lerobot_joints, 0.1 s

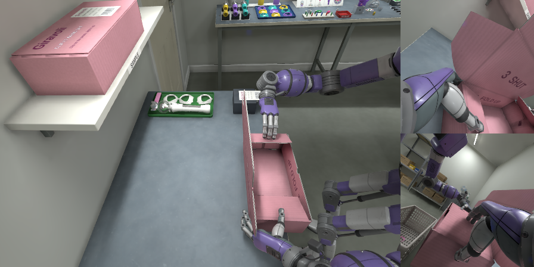R joints 69 15 -43 78 105 -80 -72, 447 78 917, -20 51 -84, -29 79 54, 78, tips 15 1 124, 21 95 125, 4 93 125, -12 93 122. L joints 5 24 46 101 94 -71 17, 373 386 881, 34 -88 -34, -89 -41 19, 93, tips 19 8 124, 21 -101 125, 4 -100 125, -13 -101 122. Torso joints 427. Base. Camera 374 705 1552, 37 -58 -73, -88 -48 -6
{"right_j1.pos": 69.5, "right_j2.pos": 15.0, "right_j3.pos": -42.7, "right_j4.pos": 77.9, "right_j5.pos": 104.7, "right_j6.pos": -79.6, "right_j7.pos": -71.5, "right_grip.pos": 81, "right_thumb_x.pos": 15.0, "right_thumb_y.pos": 0.9, "right_thumb_z.pos": 124.4, "right_index_x.pos": 21.4, "right_index_y.pos": 94.8, "right_index_z.pos": 125.2, "right_middle_x.pos": 4.0, "right_middle_y.pos": 92.9, "right_middle_z.pos": 125.2, "right_ring_x.pos": -12.3, "right_ring_y.pos": 93.5, "right_ring_z.pos": 121.9, "left_j1.pos": 5.1, "left_j2.pos": 24.2, "left_j3.pos": 45.8, "left_j4.pos": 100.6, "left_j5.pos": 93.9, "left_j6.pos": -71.2, "left_j7.pos": 16.9, "left_grip.pos": 97, "left_thumb_x.pos": 19.0, "left_thumb_y.pos": 7.5, "left_thumb_z.pos": 124.0, "left_index_x.pos": 21.1, "left_index_y.pos": -101.3, "left_index_z.pos": 125.2, "left_middle_x.pos": 3.5, "left_middle_y.pos": -100.4, "left_middle_z.pos": 125.1, "left_ring_x.pos": -12.6, "left_ring_y.pos": -101.5, "left_ring_z.pos": 121.7, "t1.pos": 427.5, "forward.pos": 0.0, "left.pos": 0.0, "turn_left.pos": 0.0}

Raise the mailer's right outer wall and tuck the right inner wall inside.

{"right_j1.pos": 69.1, "right_j2.pos": 14.6, "right_j3.pos": -44.6, "right_j4.pos": 78.4, "right_j5.pos": 100.5, "right_j6.pos": -76.3, "right_j7.pos": -68.6, "right_grip.pos": 80, "right_thumb_x.pos": 14.9, "right_thumb_y.pos": 1.3, "right_thumb_z.pos": 124.4, "right_index_x.pos": 21.4, "right_index_y.pos": 93.8, "right_index_z.pos": 125.2, "right_middle_x.pos": 3.7, "right_middle_y.pos": 92.4, "right_middle_z.pos": 125.4, "right_ring_x.pos": -12.3, "right_ring_y.pos": 93.3, "right_ring_z.pos": 121.3, "left_j1.pos": 5.3, "left_j2.pos": 22.7, "left_j3.pos": 45.7, "left_j4.pos": 100.0, "left_j5.pos": 94.0, "left_j6.pos": -70.7, "left_j7.pos": 13.9, "left_grip.pos": 81, "left_thumb_x.pos": -0.2, "left_thumb_y.pos": 0.0, "left_thumb_z.pos": 123.1, "left_index_x.pos": 21.2, "left_index_y.pos": -100.7, "left_index_z.pos": 125.5, "left_middle_x.pos": 3.6, "left_middle_y.pos": -100.6, "left_middle_z.pos": 125.1, "left_ring_x.pos": -12.6, "left_ring_y.pos": -101.0, "left_ring_z.pos": 121.7, "t1.pos": 427.1, "forward.pos": 0.0, "left.pos": 0.0, "turn_left.pos": 0.0}
